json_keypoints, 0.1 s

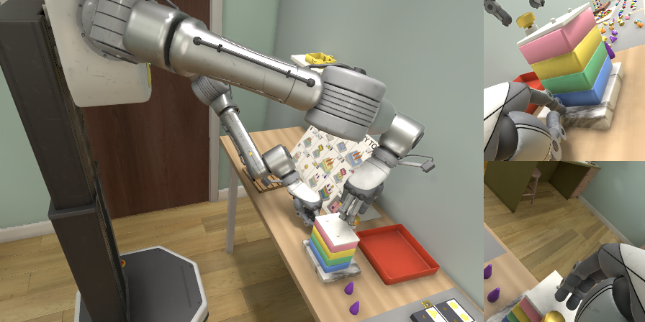R 586 -397 981, 0 0 -100, -96 -27 0, 39, tips 14 23 134, 25 79 135, 7 79 135, -11 43 71. L 536 -274 816, -1 -27 -96, -59 78 -21, 0, tips 27 -85 102, 31 -119 131, 5 -44 71, -11 -41 63. Base. Camera 82 -842 1550, 30 76 -58, 94 -33 6
{"right": {"points": [587.0, -397.0, 1101.2, 615.1, -388.9, 981.1, 557.8, -404.8, 981.3], "thumb": [14.0, 23.1, 134.3], "index": [25.4, 78.9, 135.5], "middle": [6.7, 78.5, 135.3], "ring": [-10.9, 43.4, 71.4]}, "left": {"points": [536.9, -241.7, 931.7, 530.0, -266.0, 813.9, 541.8, -281.6, 818.2], "thumb": [27.2, -85.2, 102.0], "index": [30.8, -118.6, 130.9], "middle": [5.4, -43.8, 70.5], "ring": [-10.6, -41.1, 63.5]}, "base": [0.0, 0.0, 0.000]}

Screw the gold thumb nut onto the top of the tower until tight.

{"right": {"points": [587.4, -397.2, 1089.7, 616.1, -389.1, 969.7, 558.4, -405.1, 969.7], "thumb": [13.6, 23.2, 134.3], "index": [25.3, 79.0, 135.2], "middle": [6.7, 78.2, 135.4], "ring": [-10.9, 43.1, 71.7]}, "left": {"points": [537.2, -242.1, 927.2, 529.2, -263.7, 809.0, 541.1, -279.4, 812.7], "thumb": [27.2, -85.5, 102.6], "index": [29.8, -108.6, 133.9], "middle": [5.8, -43.5, 70.0], "ring": [-10.5, -41.1, 63.4]}, "base": [0.2, -0.1, 0.000]}
